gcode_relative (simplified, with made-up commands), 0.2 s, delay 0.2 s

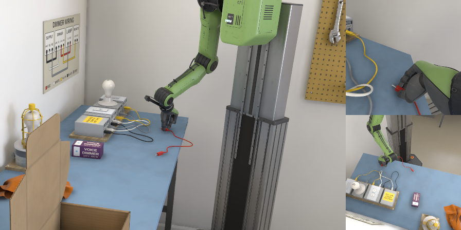R 94 -354 15, -3 -15 -99, -95 -32 8, 6, tips 16 34 124, 23 56 125, 7 55 125, -10 40 60. Base. Camera 1487 1078 701, -68 -67 -30, -72 69 9

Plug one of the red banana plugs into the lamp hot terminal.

G91 G1 X11.2 Y-7.5 Z37.6 A-0.1 B-0.5 C4.9 S0.0
M100 (thumb) -0.5 -2.9 2.0
M100 (index) 0.4 2.1 0.3
M100 (ring) 0.0 0.8 -1.6
